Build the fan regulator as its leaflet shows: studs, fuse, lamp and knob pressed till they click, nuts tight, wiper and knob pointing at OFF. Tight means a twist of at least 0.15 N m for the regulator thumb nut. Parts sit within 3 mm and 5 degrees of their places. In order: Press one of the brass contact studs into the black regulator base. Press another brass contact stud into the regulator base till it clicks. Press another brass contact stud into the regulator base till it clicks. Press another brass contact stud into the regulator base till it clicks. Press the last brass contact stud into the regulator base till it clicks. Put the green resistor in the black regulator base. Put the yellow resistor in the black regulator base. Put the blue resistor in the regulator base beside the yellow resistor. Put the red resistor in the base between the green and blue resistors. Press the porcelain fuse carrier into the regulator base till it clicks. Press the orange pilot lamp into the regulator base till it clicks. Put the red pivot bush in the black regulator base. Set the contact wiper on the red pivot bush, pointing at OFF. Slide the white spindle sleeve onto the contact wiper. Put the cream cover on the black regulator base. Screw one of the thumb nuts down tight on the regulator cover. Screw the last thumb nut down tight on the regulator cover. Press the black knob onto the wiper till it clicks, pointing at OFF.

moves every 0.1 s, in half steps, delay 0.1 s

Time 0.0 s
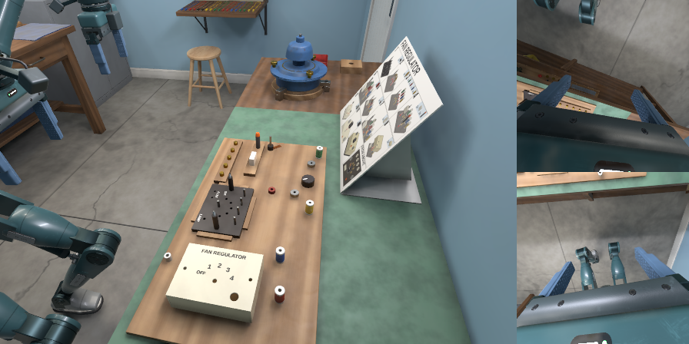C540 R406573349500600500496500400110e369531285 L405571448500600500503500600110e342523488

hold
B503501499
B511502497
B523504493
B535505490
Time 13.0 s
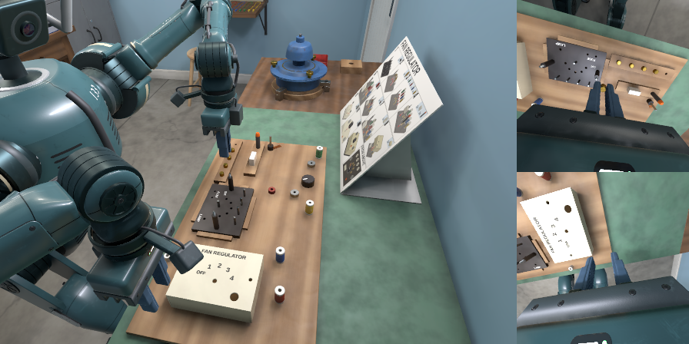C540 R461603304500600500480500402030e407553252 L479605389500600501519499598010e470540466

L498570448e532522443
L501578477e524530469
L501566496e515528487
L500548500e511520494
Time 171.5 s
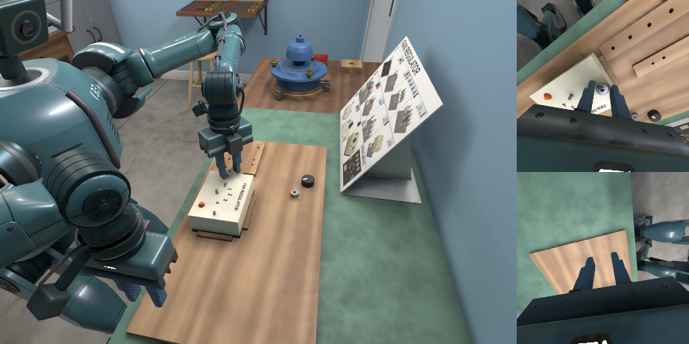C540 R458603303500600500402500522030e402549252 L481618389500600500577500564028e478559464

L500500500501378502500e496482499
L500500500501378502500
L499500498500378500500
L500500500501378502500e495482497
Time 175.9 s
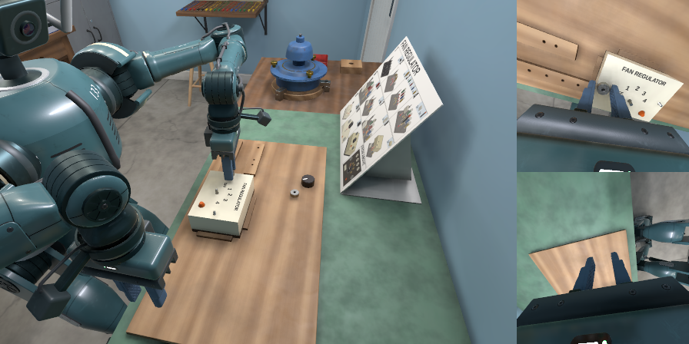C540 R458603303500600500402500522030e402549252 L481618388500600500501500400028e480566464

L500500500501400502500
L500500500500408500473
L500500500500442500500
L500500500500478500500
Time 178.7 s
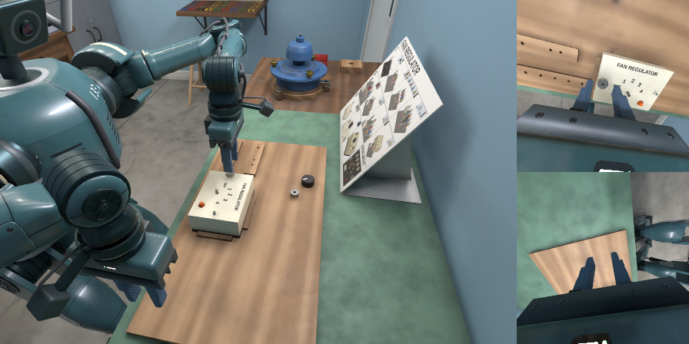C540 R458603303500600500402500522030e402549252 L483610388500600500484500401035e479563463

L528496495500418500500e499486496
L532502496501414502500e500488494
L534504495501414502500e501490491
L534508495500414500500e501494491
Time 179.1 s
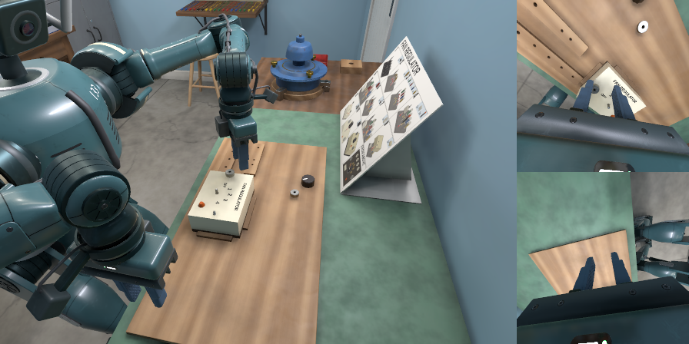C540 R458603303500600500402500522030e402549252 L489609387500600500543500410035e479560462

L534508495500414500500e503496489
L535510497501414502500e503498491
L535512497501414502500e504496486
L534514495500414500500
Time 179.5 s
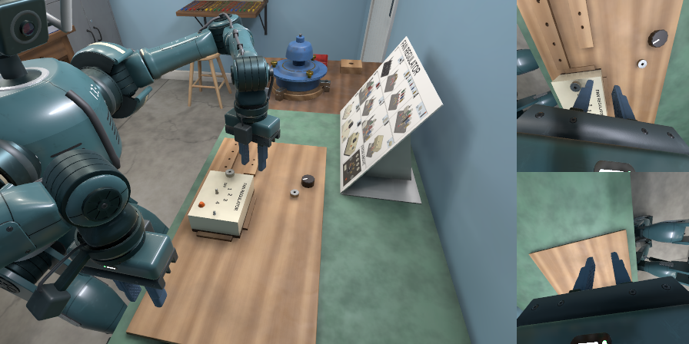C540 R458603303500600500402500522030e402549252 L496611387500600500588500453035e480559460

L534512495500416500500
L534514495500416500500
L534516495501414502500e504498486
L534516495501414502500e503494484
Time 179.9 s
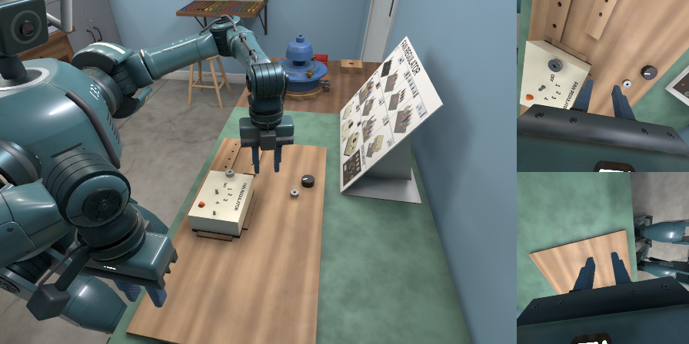C540 R458603303500600500402500522030e402549252 L504614386500600500599500515035e481559458

L535516497500414500500
L535518497500414500500
L534520495500414500500
L532522496501414502500
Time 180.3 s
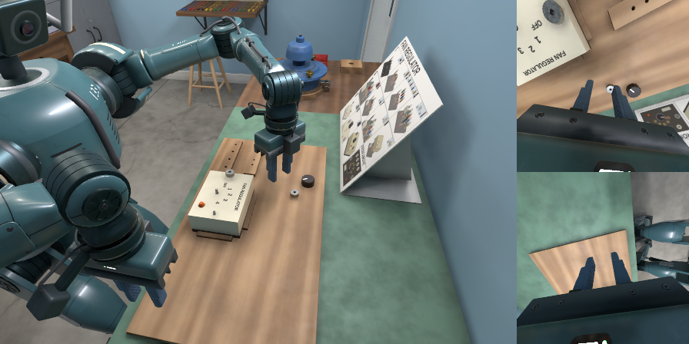C540 R458603303500600500402500522030e402549252 L511617385500600500570500571035e482559454

L530524496501414502500e505502482
L530526496500414500500e505500482
L526528496500428500500
L518532498500452500500
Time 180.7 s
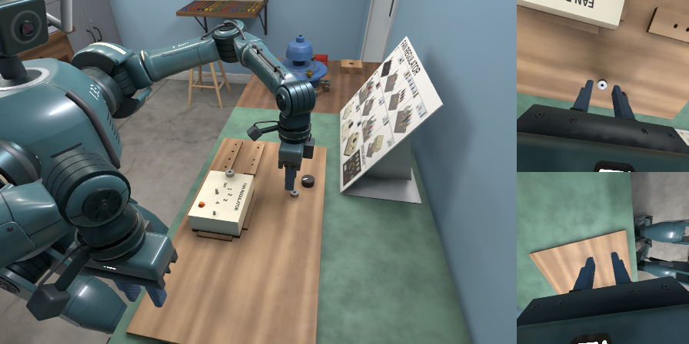C540 R458603303500600500402500522030e402549252 L518622384500600500515500599035e483561451

L513526500500474500500
L504512501
hold
hold
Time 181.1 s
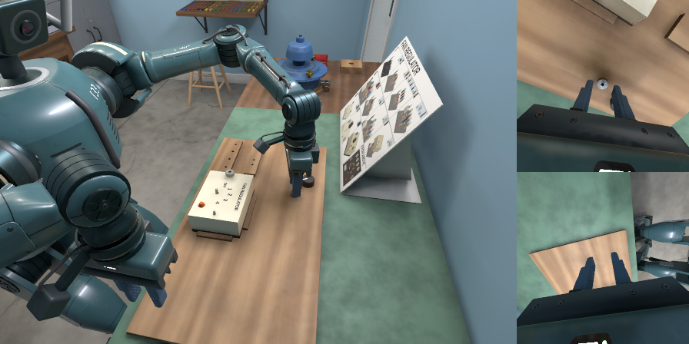C540 R458603303500600500402500522030e402549252 L520627384500600500498500600035e484563449

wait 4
L501510497
L501520497
L499524498
L500520500
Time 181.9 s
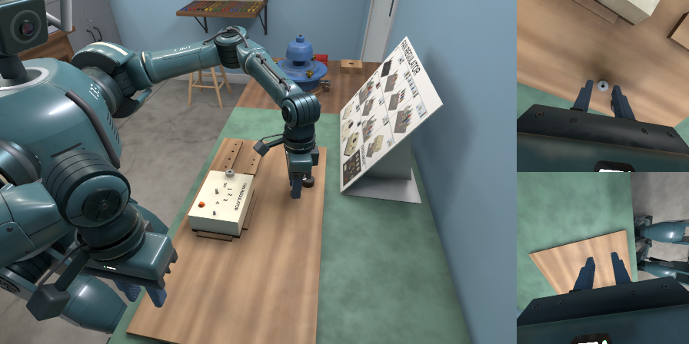C540 R458603303500600500402500522030e402549252 L520629384500600500499500600035e484564449

L500512500
hold
hold
L500500500500500500482
hold
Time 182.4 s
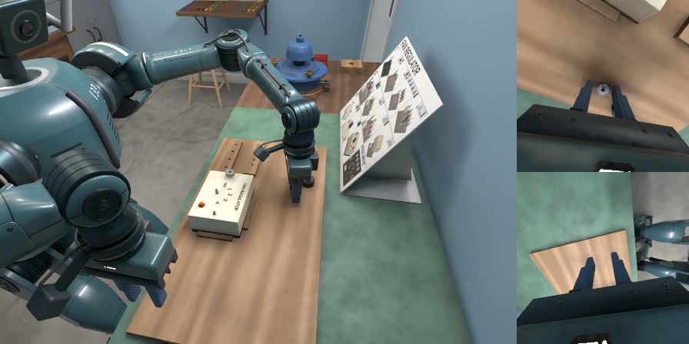C540 R458603303500600500402500522030e402549252 L520632384500600500499500600035e484565449

hold
hold
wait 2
L499496498
L497484499
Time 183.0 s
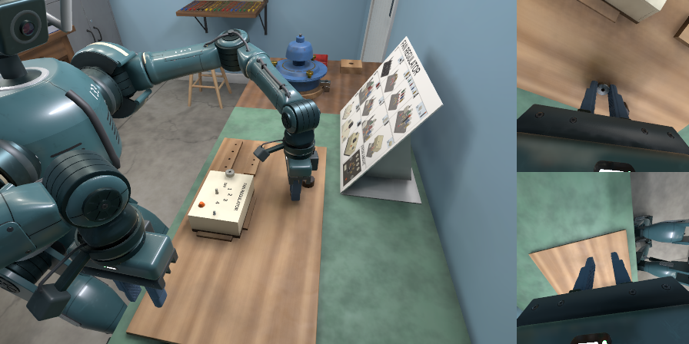C540 R458603303500600500402500522030e402549252 L520632384500600500499500600021e484565449

L492468496
L477450489e495468497
L461438477
L438438466
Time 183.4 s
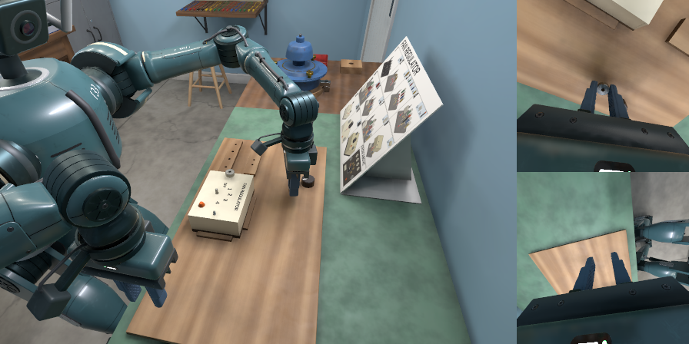C540 R458603303500600500402500522030e402549252 L519627383500600500499500600021e483562449

L422446456
L415456452
L412464451
L409472448e494468468
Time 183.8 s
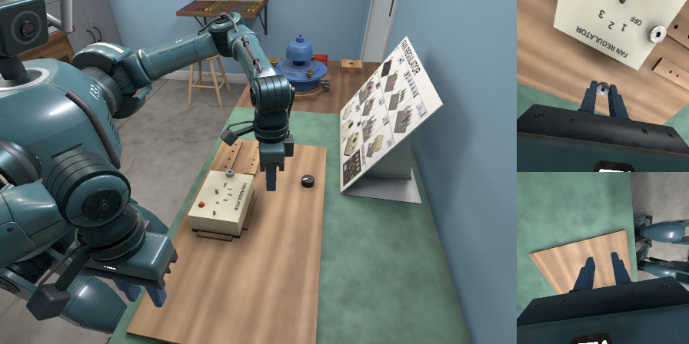C540 R458603303500600500402500522030e402549252 L503614374500600500499500600021e482555446

L407480448
L415488452
L425496457
L444504470
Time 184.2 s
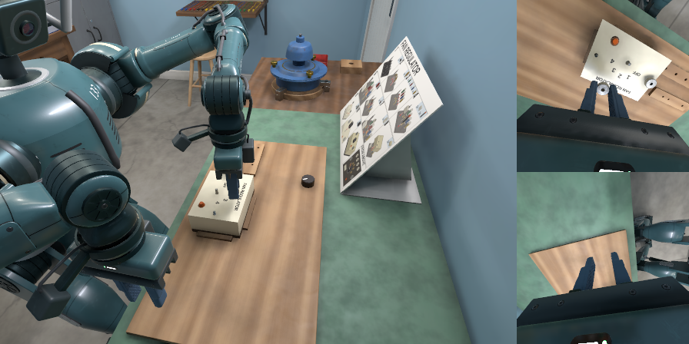C540 R458603303500600500402500522030e402549252 L484609363501600500498500600021e481549438

L464510480
L484508489
L494504496
hold
